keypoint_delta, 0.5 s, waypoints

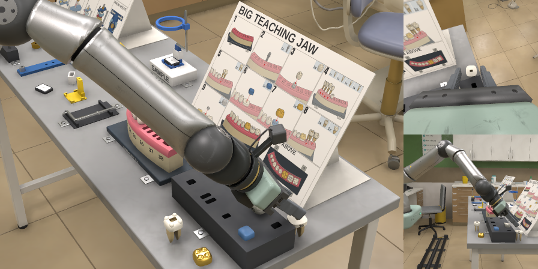R 155 718 842, 66 71 25, 35 0 -94, 45. Camera 809, 0 56 83, 100 0 0

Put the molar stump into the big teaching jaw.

R517536506501499500501499500
